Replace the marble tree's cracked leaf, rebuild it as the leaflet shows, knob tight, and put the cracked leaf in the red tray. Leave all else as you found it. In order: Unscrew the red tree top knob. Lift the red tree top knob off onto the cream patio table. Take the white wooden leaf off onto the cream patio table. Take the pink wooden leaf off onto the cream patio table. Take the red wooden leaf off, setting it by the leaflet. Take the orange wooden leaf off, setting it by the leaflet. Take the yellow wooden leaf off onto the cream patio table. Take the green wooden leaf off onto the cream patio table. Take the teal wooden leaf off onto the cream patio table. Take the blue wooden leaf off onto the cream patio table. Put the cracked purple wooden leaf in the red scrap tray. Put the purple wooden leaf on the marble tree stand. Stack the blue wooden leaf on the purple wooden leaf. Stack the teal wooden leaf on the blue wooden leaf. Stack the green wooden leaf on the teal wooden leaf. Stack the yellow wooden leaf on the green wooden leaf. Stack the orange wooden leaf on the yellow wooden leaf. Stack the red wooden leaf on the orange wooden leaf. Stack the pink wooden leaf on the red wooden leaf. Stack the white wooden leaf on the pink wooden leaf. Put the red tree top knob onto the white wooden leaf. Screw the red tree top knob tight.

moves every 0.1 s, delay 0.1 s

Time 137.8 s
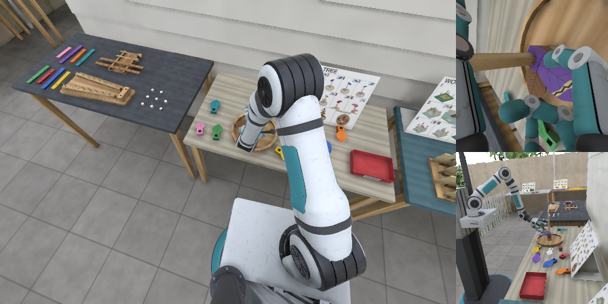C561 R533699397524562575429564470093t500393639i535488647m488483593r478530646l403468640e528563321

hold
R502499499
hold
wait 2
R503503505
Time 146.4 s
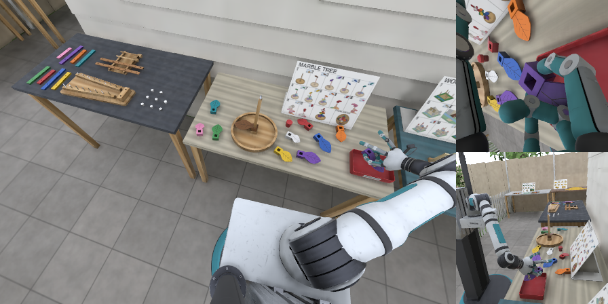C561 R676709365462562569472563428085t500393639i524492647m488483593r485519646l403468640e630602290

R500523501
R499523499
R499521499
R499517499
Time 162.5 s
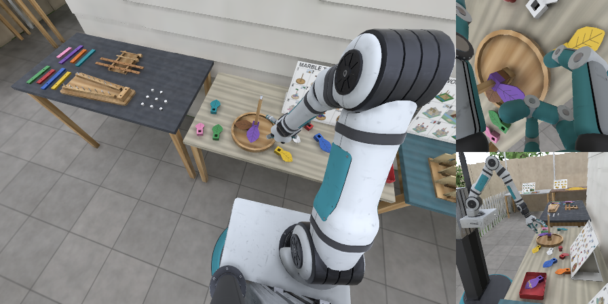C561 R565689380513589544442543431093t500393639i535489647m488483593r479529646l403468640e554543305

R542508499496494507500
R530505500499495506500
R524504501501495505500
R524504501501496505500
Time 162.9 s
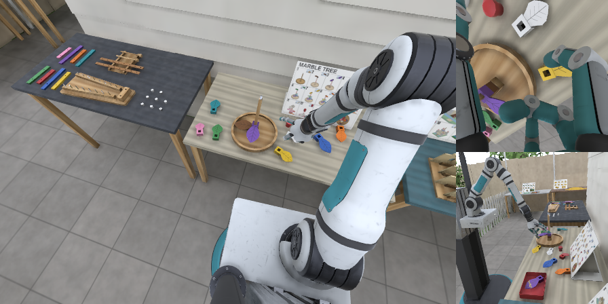C561 R581692380500593538445531423093t500393639i535489647m488483593r479529646l403468640e567546306

R532507502502494506500
R543511504505491508500
R549514505509490509500
R549514506513489508500
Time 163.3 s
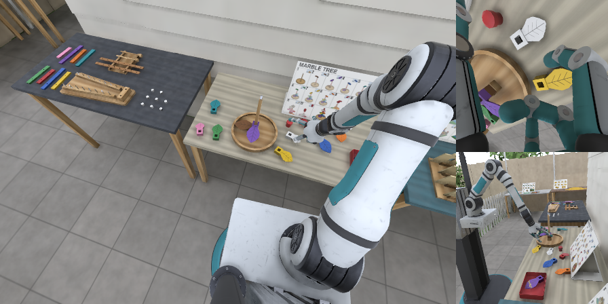C561 R595696382487590541450529419093t500393639i535489647m488483593r479529646l403468640e580552308

R545514506515489507500
R541514506516490505500
R538515506517491502500
R536516507517492500500
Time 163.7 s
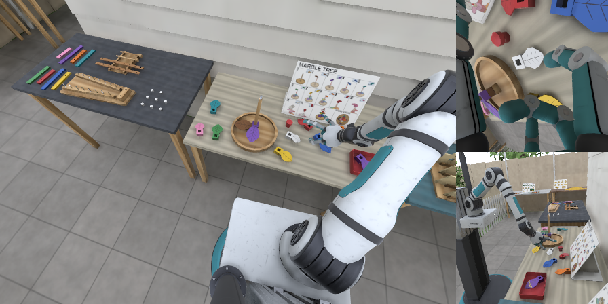C561 R614702385470578554459541418093t500393639i535489647m488483593r479529646l403468640e598566309

R534518509516494499500
R531520511514496498500
R524520511510497498500
R514517510506498498500
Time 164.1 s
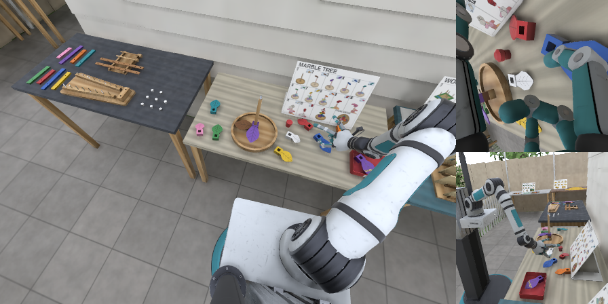C561 R628710390464565567468559426093t500393639i535489647m488483593r479529646l403468640e611583310

R505511506
R500504502
hold
hold
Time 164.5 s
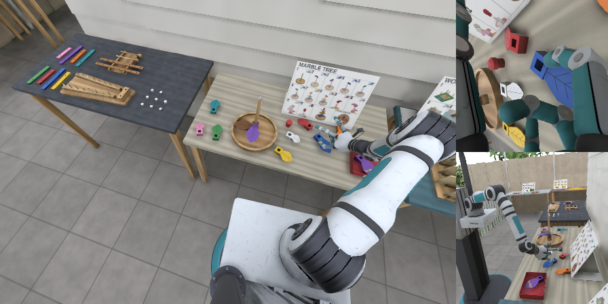C561 R632715393464562570470563429093t500393639i535489647m488483593r479529646l403468640e614591310

hold
hold
R499498500
R498498501
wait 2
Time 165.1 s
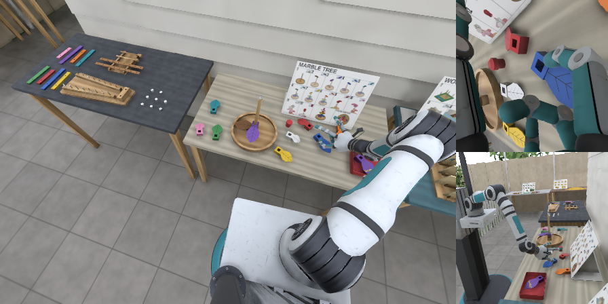C561 R632715393464562570470564429093t500393639i535489647m488483593r479529646l403468640e613591311

hold
R497506504
R495513509500499500500
R494517511
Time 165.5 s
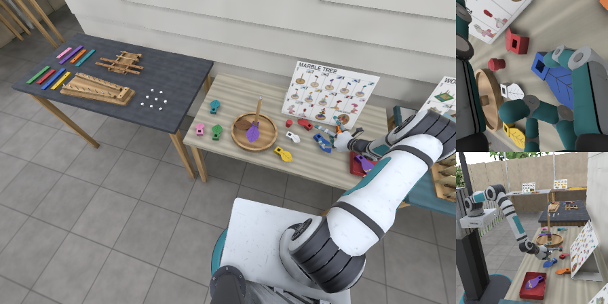C561 R632716394464562570470564429093t500393639i535489647m488483593r479529646l403468640e613592311

R495517511501499500500
R495515509501499500500
R496512506
R498506502
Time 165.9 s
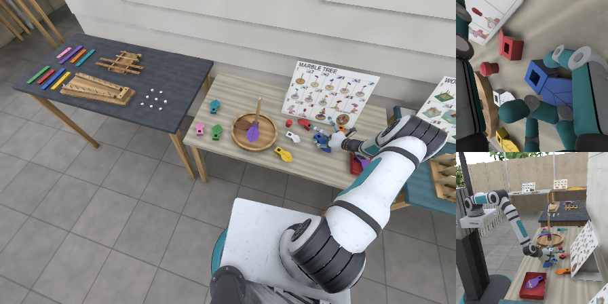C561 R629723399462561570472564428093t500393639i535489647m488483593r479529646l403468640e613601314

R499502500
hold
hold
Ri492503502r505494502
hold
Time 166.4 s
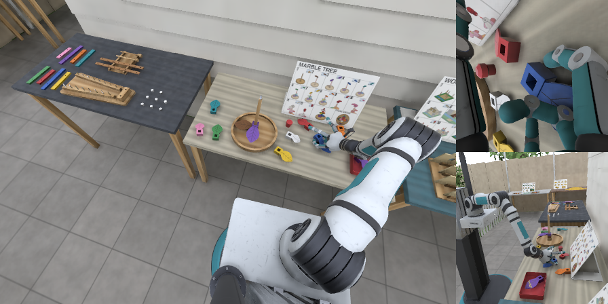C561 R629725400463561570471564429093t500393639i535489647m488483593r479529646l403468640e613603315

Ri491503501r505493501
Ri491503498r505492498
Rr504494498
hold
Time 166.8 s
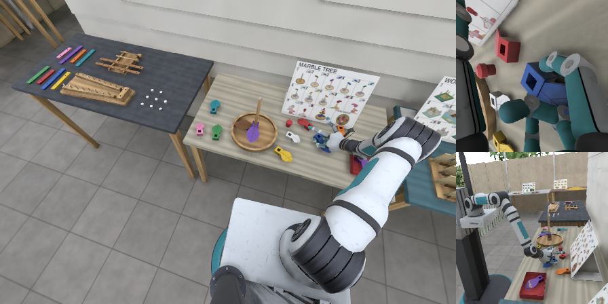C561 R629725400463561570471564429087t500393639i526492648m488483593r484522648l403468640e613602315

Ri494502498r504494498
Ri491503497r506492498
Ri489504496r508490497
Ri487506495r510490496
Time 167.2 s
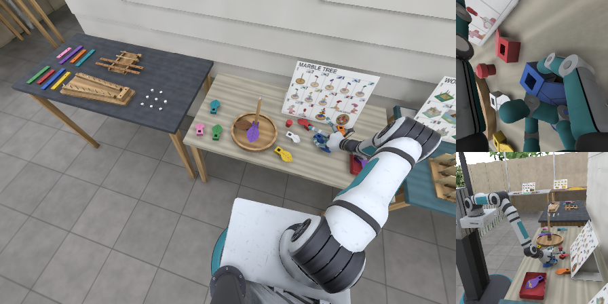C561 R629725400463561570472564429085t500393639i524491648m488483593r484519648l403468640e613602315

Ri486508493r512490493
Ri486510492r513492493
R499497499
R499488499
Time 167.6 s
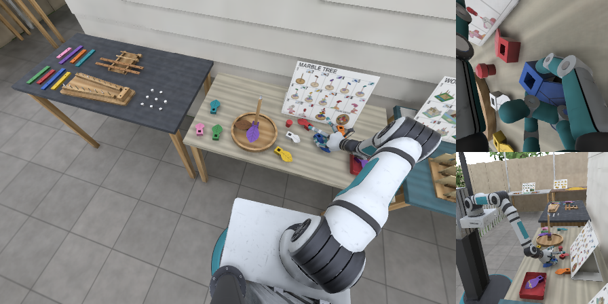C561 R629725400463561570472564429085t500393639i523491648m488483593r485519648l403468640e613602315

R498478499500499500500
R491467501500498500500
R482460502500497500500
R473456503500494500500
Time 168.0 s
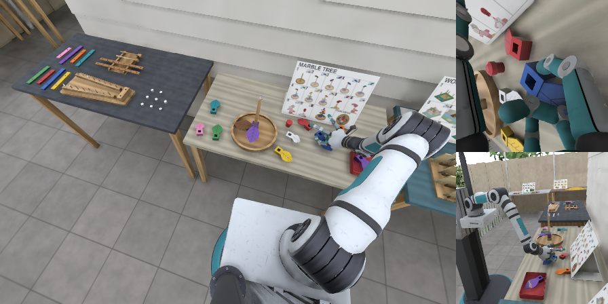C561 R627717400462561569472564428086t500393639i522492647m488483593r485520649l403468640e611595314

R466457504500491500500
R462458505500489500500
R460458505500488500500
R460459505500487500500
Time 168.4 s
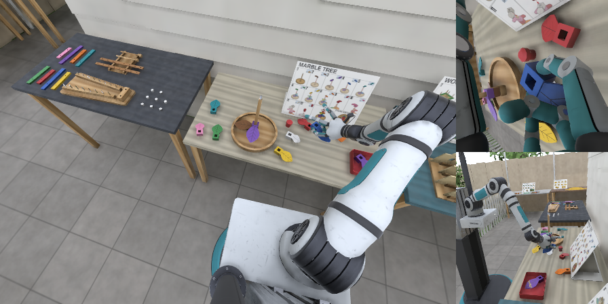C561 R614699402455561565481564426086t500393639i522492647m488483593r485521649l403468640e603578314

R459461505500487501500
R458462505499487501500
R457462505500487500500
R457463505500488500500
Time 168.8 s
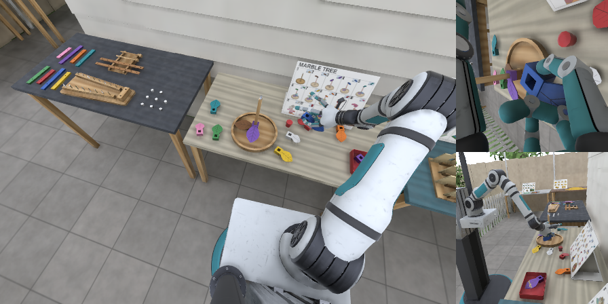C561 R596682404443562555495564423086t500393639i522492647m488483593r485521649l403468640e593567314

R457464505500488501500
R456464505500487501500
R456465506500487500500
R455466506500488500500
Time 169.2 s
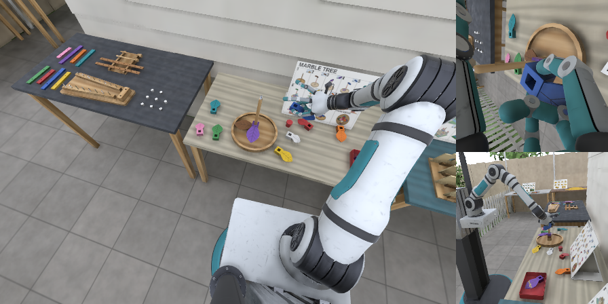C561 R577667406434562543509564423086t500393639i522492647m488483593r485521649l403468640e583558313

R454467506500488501500
R453469505500488501500
R453472505500489500500
R456477505500491500500
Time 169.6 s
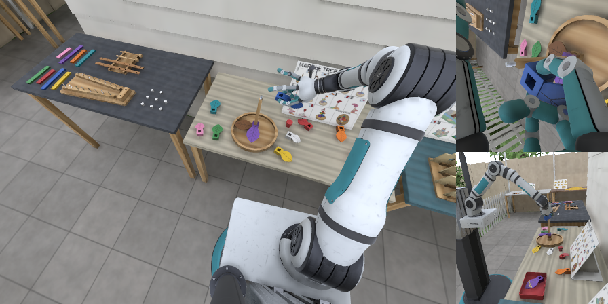C561 R556653408428562531523563426086t500393639i522492647m488483593r485521649l403468640e574553312

R461485504500494501500
R473496503
R484505501
R494506499
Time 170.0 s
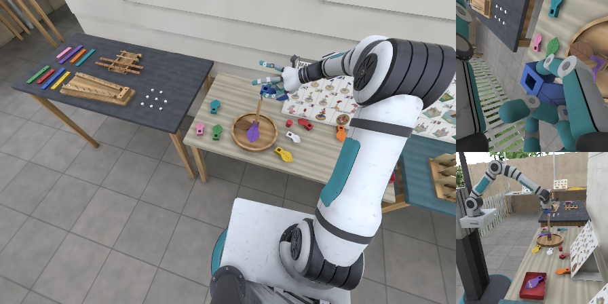C561 R540647410425562524530563429086t500393639i522492647m488483593r485521649l403468640e567551313

hold
R501499499501499500500
hold
R500499499500500500500
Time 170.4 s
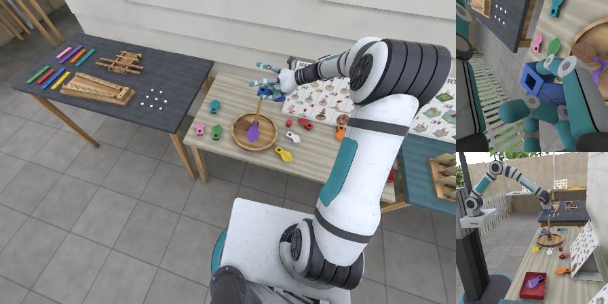C561 R538649410425562524530564429086t500393639i522492647m488483593r485521649l403468640e566552313

hold
hold
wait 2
R502498498
hold
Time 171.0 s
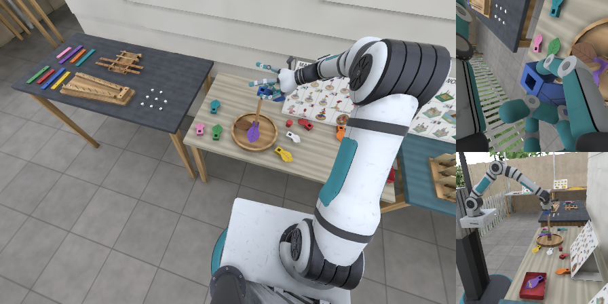C561 R538649410425562524530564429086t500393639i522492647m488483593r485521649l403468640e566552313

R502499498
hold
hold
hold
R501502500497499500500
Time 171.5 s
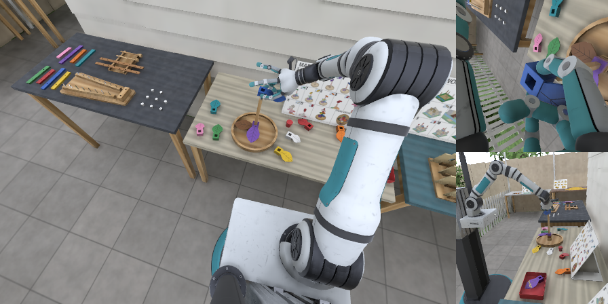C561 R538649410425562524530564429086t500393639i522492647m488483593r485521649l403468640e566552313

R501505500495498499500
R501509500496499499500
R500511500
R500514499
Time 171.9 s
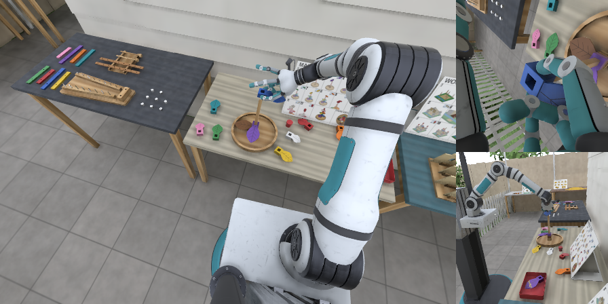C561 R538652410425564519532559426086t500393639i522492647m488483593r485521649l403468640e566554315

R501514499
R501514498
R501516498
R501522499
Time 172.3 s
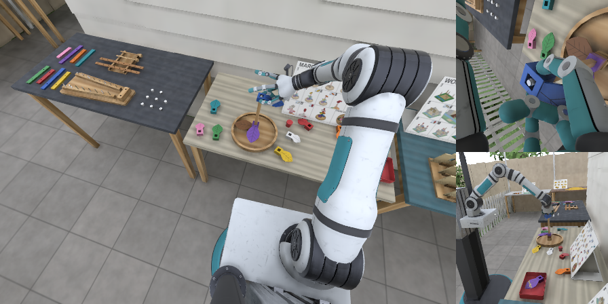C561 R538659410425564519532560426086t500393639i522492647m488483593r485521649l403468640e567557318

R501529499
R501535499500500500500
R501539499
R500541499
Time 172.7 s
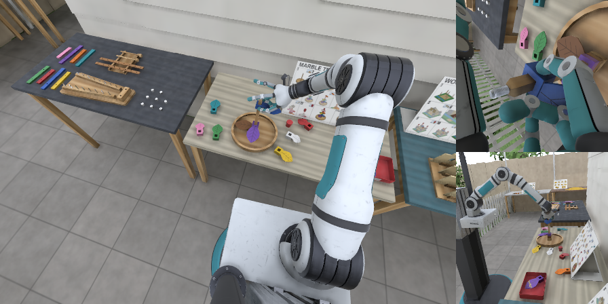C561 R538672410425564519532559426086t500393639i522492647m488483593r485521649l403468640e568564323

R500541499
R501541499
R501539499
R501535498
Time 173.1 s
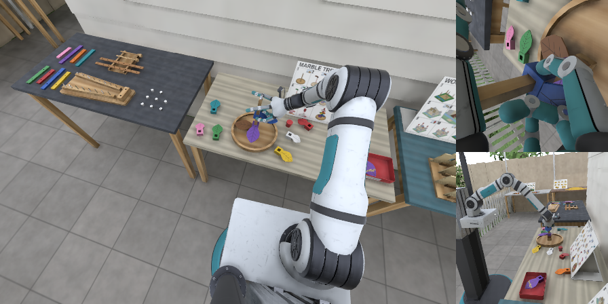C561 R538691410425563519532559426086t500393639i522492647m488483593r485521649l403468640e570575329

R501528498
R501520499
R501513499
R500506499
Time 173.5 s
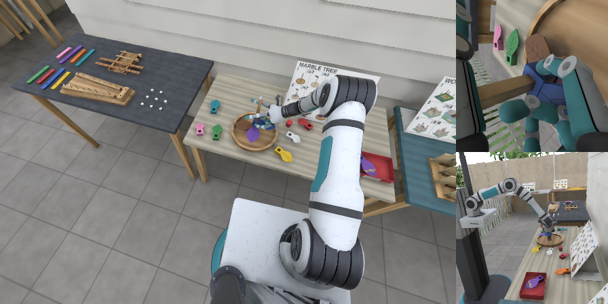C561 R538702410425563519532559426086t500393639i522492647m488483593r485521649l403468640e570584333

hold
hold
hold
R501499499i508498499r494508500
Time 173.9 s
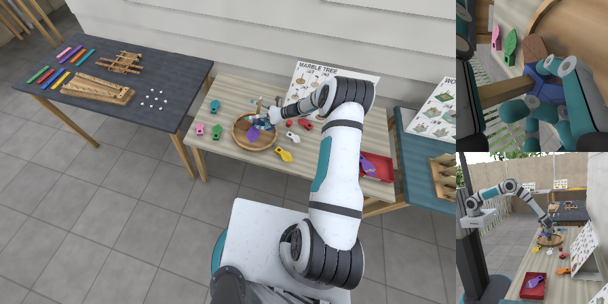C561 R538703410425564519532559426086t500393639i522492647m488483593r485521649l403468640e570586334

Rr495506499
Rr495506499
Ri510496500r495507500
Ri507497501r497504500
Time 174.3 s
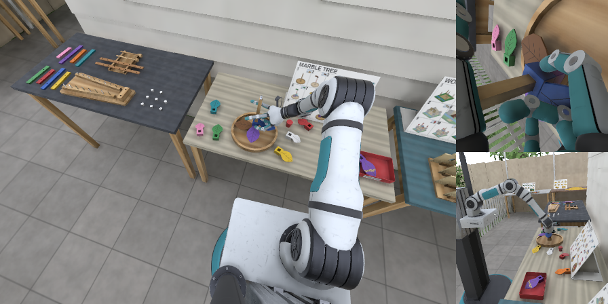C561 R538704410425564519532559426091t500393639i529491646m488483593r481527648l403468640e571586334

Ri505498501
Rr500500499
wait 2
R508491497
R516483494
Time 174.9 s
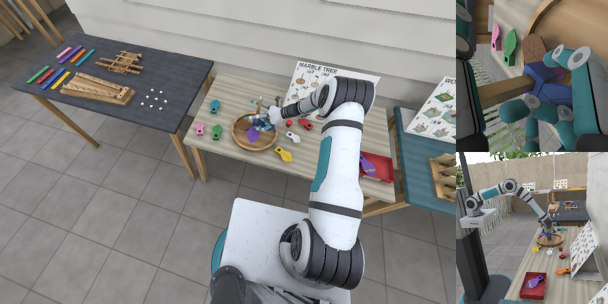C561 R538703410425564519532559426093t500393639i535488647m488483593r479529647l403468640e571586334

R525476491
R531472488
R535466487500504499500
R534460487499509498500
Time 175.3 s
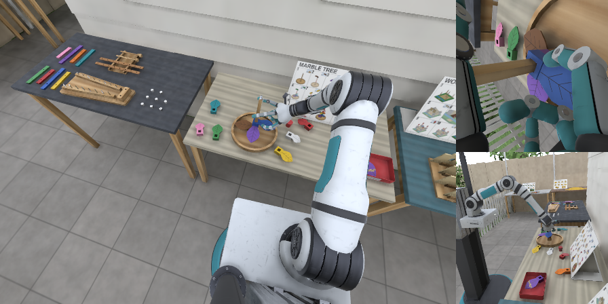C561 R548694407425564520531560426093t500393639i535488647m488483593r479529647l403468640e575578330

R527453489499512496500
R517449492499514494500
R504447495499516493500
R492448498500517492500
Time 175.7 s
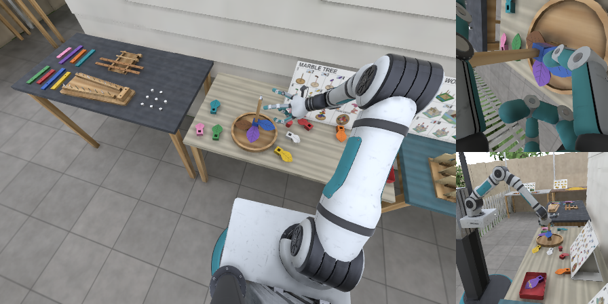C561 R560675403433568531521557421093t500393639i535488647m488483593r479529647l403468640e576560317

R479451502501515492500
R469455506501513493500
R460464509502512495500
R453474511502511497500
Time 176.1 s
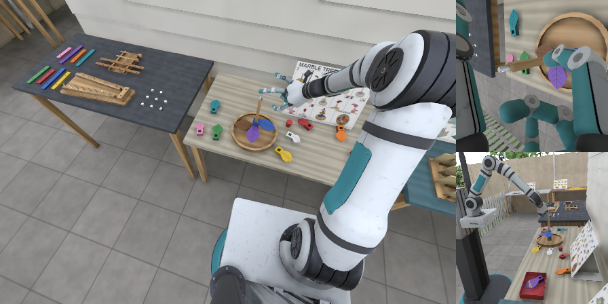C561 R553655405450574545509556418093t500393639i535488647m488483593r479529647l403468640e564542302

R449485513502511498500
R448493515501511498500
R448503515501510499500
R449510515501511500500
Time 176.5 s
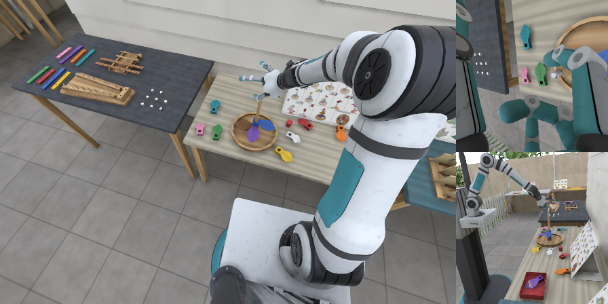C561 R531648411462575554497558419093t500393639i535488647m488483593r479529647l403468640e553538297

R452518515500512500500
R454523515500512500500
R456529515501513501500
R459533514501514501500
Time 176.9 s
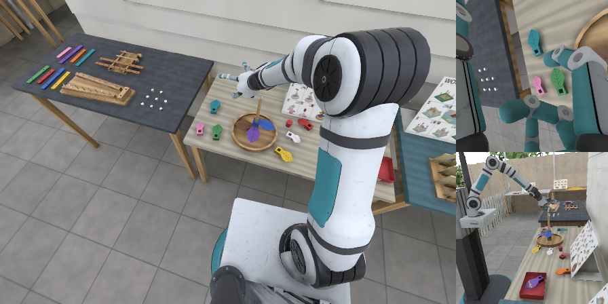C561 R510655418472575560484558420093t500393639i535488647m488483593r479529647l403468640e542543304

R462536514502514501500
R465537515503515501500
R467540516504515501500
R470543516505515502500
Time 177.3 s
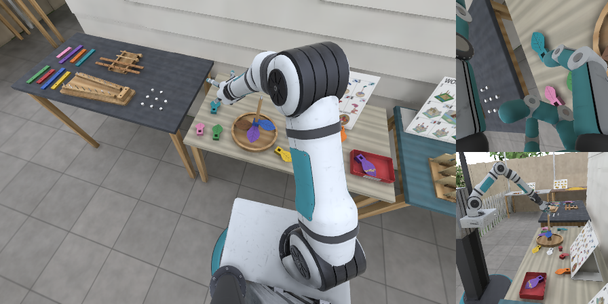C561 R494671425485573566466559427093t500393639i535488647m488483593r479530647l403468640e529555314

R474546516506516502500
R477547516508517502500
R480548516509515503500
R483548517509513504500
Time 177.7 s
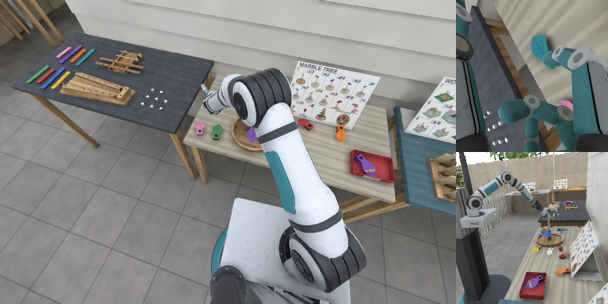C561 R482691433500567574449563442093t500393639i535488647m488483593r479530647l403468640e515575323

R489543517508510503500
R494538516506506503500
R498528513504503502500
R501519510503502501500
